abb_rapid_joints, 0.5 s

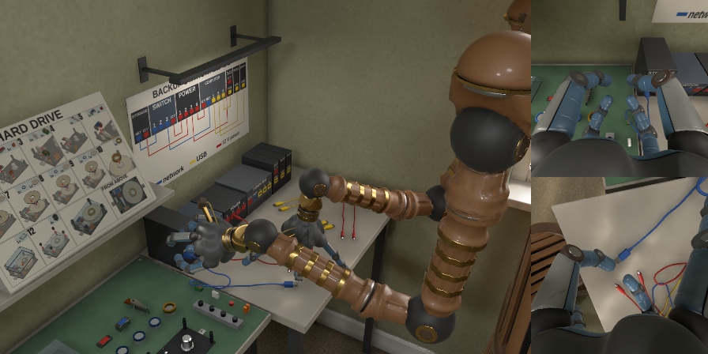R joints 2 14 -45 104 12 -104 103, 520 106 53, 9 14 -99, 57 -82 -7, 26, tips 0 -23 163, 146 0 157, 0 23 163, -146 0 158. L joints 74 -1 -65 112 10 -48 123, 769 295 169, 89 -1 -45, 31 -71 63, 43, tips 0 31 179, 31 0 179, 0 -31 179, -31 0 179. Torso joints 457. Base. Camera -10 1139 1011, 45 -74 -49, -85 -52 0
T_ROB_R: MoveAbsJ [2.2,13.6,-45.5,104.0,12.3,-103.7,102.9], vmax, fine, tool0;
T_ROB_R: g_MoveTo 26.2;
T_ROB_R: Set_thumb [0.0,-23.0,163.0];
T_ROB_R: Set_index [146.1,0.0,157.3];
T_ROB_R: Set_middle [0.2,22.8,162.7];
T_ROB_R: Set_ring [-145.9,-0.4,157.5];
T_ROB_L: MoveAbsJ [73.7,-1.4,-65.4,111.7,9.8,-48.4,123.2], vmax, fine, tool0;
T_ROB_L: g_MoveTo 42.6;
T_ROB_L: Set_thumb [0.0,30.9,179.3];
T_ROB_L: Set_index [31.2,-0.1,178.8];
T_ROB_L: Set_middle [0.2,-31.2,179.1];
T_ROB_L: Set_ring [-31.4,0.2,179.0];
Set_torso [457.1];
Set_base [0.0,0.0,0.0];

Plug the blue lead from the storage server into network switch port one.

T_ROB_R: MoveAbsJ [-2.4,17.7,-45.5,93.0,11.9,-101.0,107.6], vmax, fine, tool0;
T_ROB_R: g_MoveTo 26.4;
T_ROB_R: Set_thumb [0.0,-23.0,163.1];
T_ROB_R: Set_index [146.1,0.0,157.2];
T_ROB_R: Set_middle [0.2,23.1,162.9];
T_ROB_R: Set_ring [-145.8,-0.5,157.6];
T_ROB_L: MoveAbsJ [73.7,-1.5,-65.3,111.8,9.9,-48.4,123.1], vmax, fine, tool0;
T_ROB_L: g_MoveTo 43.0;
T_ROB_L: Set_thumb [0.0,30.6,179.3];
T_ROB_L: Set_index [31.2,0.0,178.7];
T_ROB_L: Set_middle [0.2,-31.6,179.2];
T_ROB_L: Set_ring [-31.5,0.2,179.0];
Set_base [0.2,0.0,0.0];
